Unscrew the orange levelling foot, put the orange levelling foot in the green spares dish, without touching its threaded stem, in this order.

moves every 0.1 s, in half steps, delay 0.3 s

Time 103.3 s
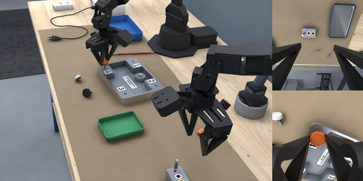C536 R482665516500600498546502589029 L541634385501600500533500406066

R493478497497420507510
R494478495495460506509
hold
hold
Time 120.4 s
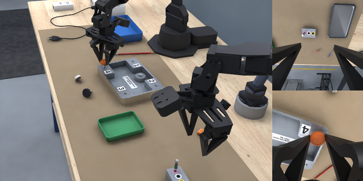C536 R482664516500600498421501561029 L541634385501600500533500406066

R494478495497364510500
R494478495497346510500
R495478496497342510500
R495478496497340510500
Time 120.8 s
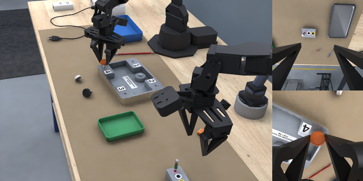C536 R482664516500600498410501544029 L541634385501600500533500406066

R495478496498340508500
R495478496498340508500
R495478496498340508500
R495478496498340508500
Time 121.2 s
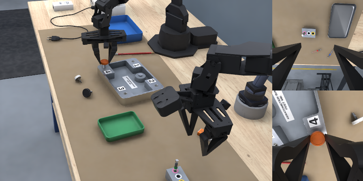C536 R481664516500600498409499459029 L541634385501600500533500406066

R495478496498340508500
R495478496498340508500
R495478496498340508500
R495478496498342508500
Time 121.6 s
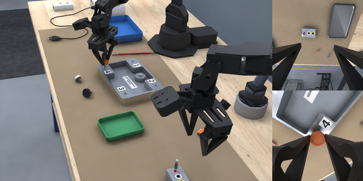C536 R481664516499600498475498403029 L541634385501600500533500406066

R497478496498342508500
R496478498498342508500
R496478498498340508500
R496478498498340508500
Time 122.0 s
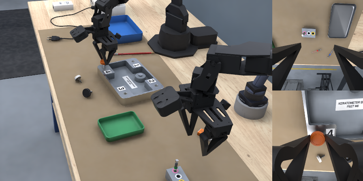C536 R481664516499600498560499420029 L541634385501600500533500406066

R496478498498342508500
R495478497498342508500
R495478497498342508500
R495478497497340510500
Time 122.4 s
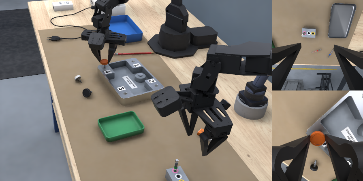C536 R482664515500600498600500498029 L541634385501600500533500406066

R495478497497340510500
R493478497497340510500
R493478497497342510500
R493478497497348510500
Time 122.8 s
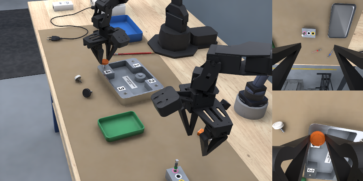C536 R482664516500600498565502576029 L541634385501600500533500406066

R493478497497380510500
R493478497497422507510
R494478495497460507500
hold
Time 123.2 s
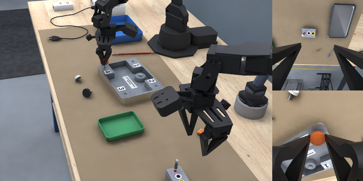C536 R482664516500600498481502598029 L541634385501600500533500406066

hold
hold
hold
R494478495494548504500
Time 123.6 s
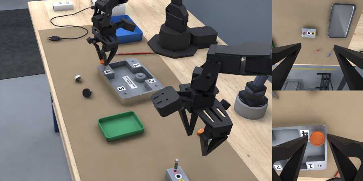C536 R482664516500600499449501586039 L541634385501600500533500406066

R494478495495598502500
R495478493493640501500
R494478495493654501500
R495478493493658501500
R494478495493658501500
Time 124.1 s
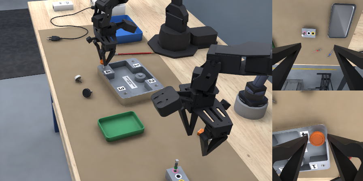C536 R482664516500600499467501594039 L541634385501600500533500406066

R494478495493658501500
R494478495493658501500
R494478495493660501500
R494478495493660501500
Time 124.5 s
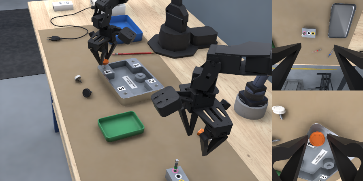C536 R482664516500600498552501586039 L541634385501600500533500406066

R494478495493660501500
R494478495494658499500
R495478496494660499500
R495478496494660499500
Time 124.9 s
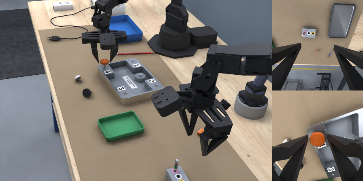C536 R482664516500600498599500513039 L541634385501600500533500406066

R494478495493660501500
R494478495493660501500
R494480495493660501500
R494480495493660501500
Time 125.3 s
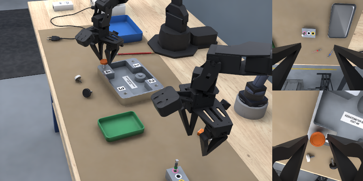C536 R482664516500600498572499431039 L541634385501600500533500406066

R494480495493660501500
R495480496494660499500
R495480496494660499500
R495480496494660499500
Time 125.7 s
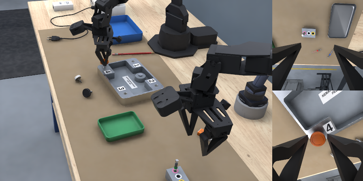C536 R482664516500600498491498400039 L541634385501600500533500406066

R495480496494658499500
R495480496494660499500
R495480496494660499500
R495480496496654500500
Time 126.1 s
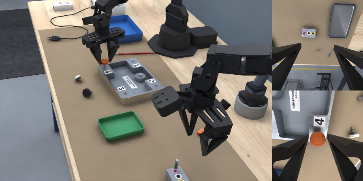C536 R482664516500600498416499445039 L541634385501600500533500406066

R495480497495618502500
R495480497495578502483
R495480496496540505500
hold
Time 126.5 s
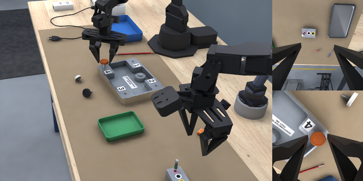C536 R482664516500600498405501531039 L541634385501600500533500406066

R495480496
R495480496496494505500
R495480496497450507500
R495480496497402507490
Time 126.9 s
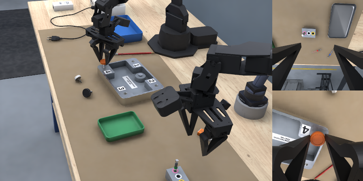C536 R482664516500600498421501561029 L541634385501600500533500406066

R495480496497362510500
R495478496497346510500
R495478496497342510500
R495478496497340510500
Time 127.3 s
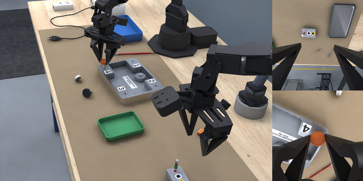C536 R482664516500600498414501551029 L541634385501600500533500406066

R495478496497340510500
R495478496497340510500
R495478496497340510500
R495478496497340510500
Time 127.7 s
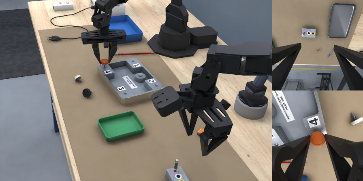C536 R482664516500600498409499459029 L541634385501600500533500406066

R495478496498340508500
R495478496498342508500
R495478496498342508500
R495478496498340508500
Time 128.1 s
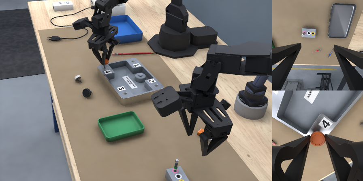C536 R481664516500600498475498403029 L541634385501600500533500406066

R495478496498340508500
R495478496498340508500
R495478496498340508500
R495478496497340510500
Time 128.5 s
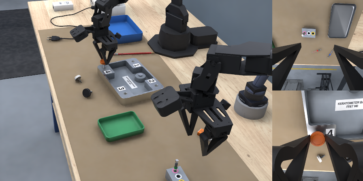C536 R481664516500600498560498420029 L541634385501600500533500406066

R495478496497340510500
R495478496497340510500
R495478496497340510500
R495478496497340510500
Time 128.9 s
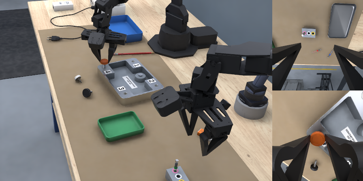C536 R482664516500600498600500497029 L541634385501600500533500406066

R495478496497340510500
R495478496497342510500
R495478496497342510500
R495478496497348510500
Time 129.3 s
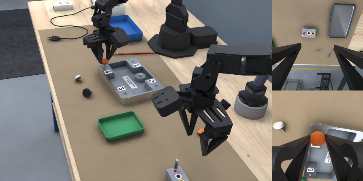C536 R482664516500600498564502577029 L541634385501600500533500406066

R495478496498380508500
R495478496497420507510
R495478496495458506500
R495478496496482505500
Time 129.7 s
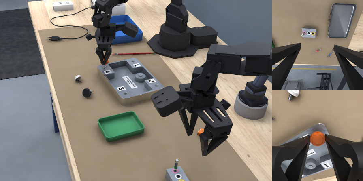C536 R482664516500600498482502598029 L541634385501600500533500406066

R495478496496494505500
hold
hold
R493478497496550505500
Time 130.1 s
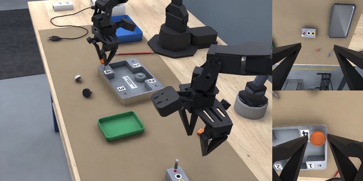C536 R482664516500600498449502586039 L541634385501600500533500406066

R493478497495600502500
R495478497496640500500
R495478496494654499500
R495478496494658499500
R494478495493660501500
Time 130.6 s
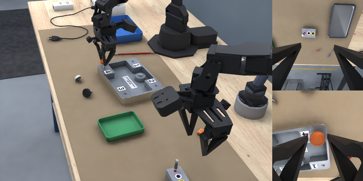C536 R482664516500600498467502594039 L541634385501600500533500406066

R494478495493660501500
R494478495493660501500
R494480495493660501500
R494480495494660499500
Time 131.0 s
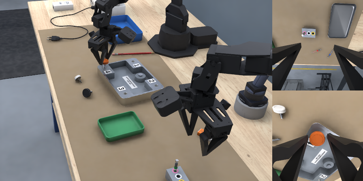C536 R482664516500600498551502586039 L541634385501600500533500406066

R494480495494660499500
R495478497494658499500
R495480497496658500500
R495480497496660500500
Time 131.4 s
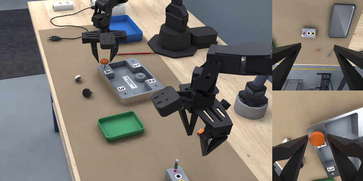C536 R482664516500600498599500513039 L541634385501600500533500406066

R495480497496660500500
R495480496494660499500
R495480496494658499500
R495480496494658499500
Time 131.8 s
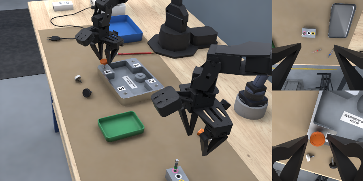C536 R482664516500600498572499431039 L541634385501600500533500406066

R495480496494660499500
R495480496496660500500
R495480496496660500500
R495480497496660500500
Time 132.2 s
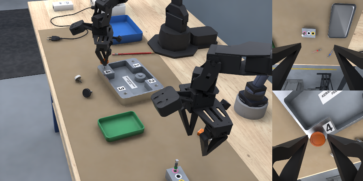C536 R482664516500600498491498400039 L541634385501600500533500406066

R495480496496658500500
R495480496494658499500
R495480496494658499500
R495480496495652502500
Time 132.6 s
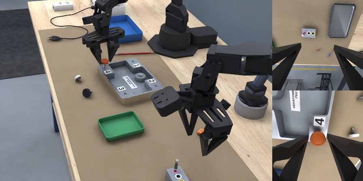C536 R482663516500600498416499445039 L541634385501600500533500406066

R493480497495620502500
R493480497495580502483
R495480496496540505500
R495480496496518505500
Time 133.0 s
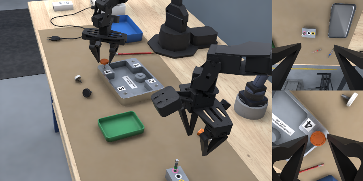C536 R482663516500600498405501530039 L541634385501600500533500406066

hold
R495480496496494505500
R495480496497452507500
R494480495497402507490
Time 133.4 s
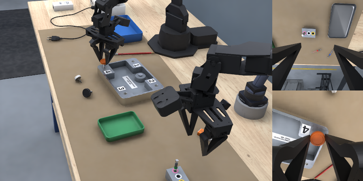C536 R482663516500600498421501561029 L541634385501600500533500406066

R495480496497362510500
R495478496497346510500
R495478496497342510500
R495480496497340510500
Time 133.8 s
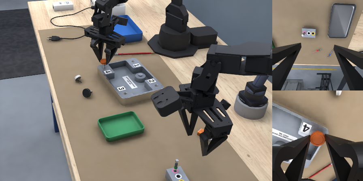C536 R482663516500600498410501544029 L541634385501600500533500406066

R495480496498340508500
R495480496498340508500
R495480496498340508500
R495480496498340508500
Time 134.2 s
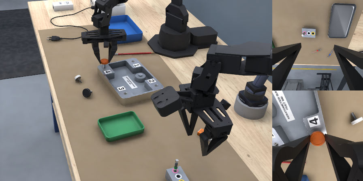C536 R481663516500600498409499459029 L541634385501600500533500406066

R495480496498342508500
R497480496498342508500
R497480496498342508500
R497480496498340508500
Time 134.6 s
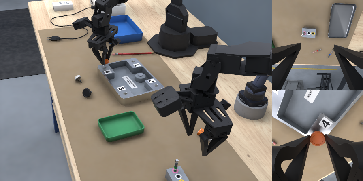C536 R481663516500600498475498403029 L541634385501600500533500406066

R497480496498340508500
R497480496498340508500
R496480498498342508500
R496478498498342508500
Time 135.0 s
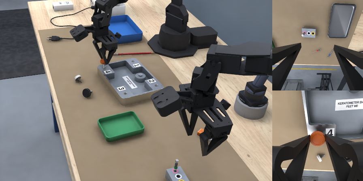C536 R481663516499600498560499420029 L541634385501600500533500406066

R496478498498342508500
R496478498498340508500
R496478498498340508500
R495478497497340510500
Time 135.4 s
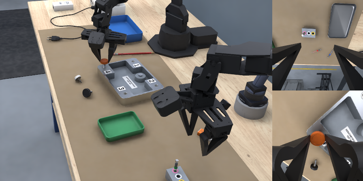C536 R482663516500600498600500497029 L541634385501600500533500406066

R495478497497342510500
R495478497497342510500
R495478497497342510500
R495478497497348510500
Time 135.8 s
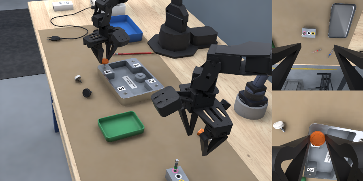C536 R482663516500600498573502569029 L541634385501600500533500406066

R495478496498380508500
R495478496497420507510
hold
R494478495496482505500
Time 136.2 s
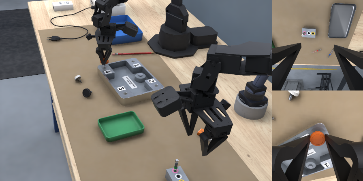C536 R482663516500600498481502598029 L541634385501600500533500406066

hold
hold
hold
R494478495496550505500
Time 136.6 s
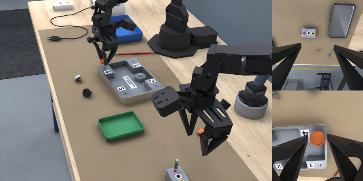C536 R482663516500600498449502586039 L541634385501600500533500406066

R494478495495600502500
R494478495495642502500
R494478495493654501500
R494478495493658501500
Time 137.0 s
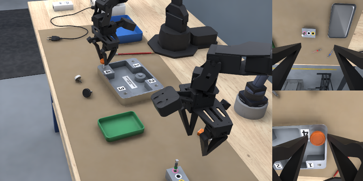C536 R482663516500600498452502588039 L541634385501600500533500406066

R494480495493658501500
R493480497493658501500
R493480497493658501500
R495480497494658499500
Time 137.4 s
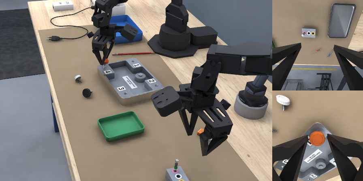C536 R482663516500600498521502598039 L541634385501600500533500406066

R495480497494660499500
R495480496494660499500
R495480496494660499500
R495480496494660499500
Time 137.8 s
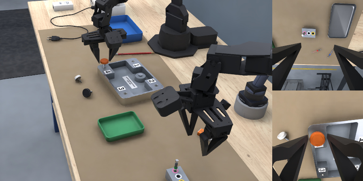C536 R482663516500600498589501545039 L541634385501600500533500406066

R495480496494660499500
R495480496496660500500
R495480497496660500500
R495480497496660500500
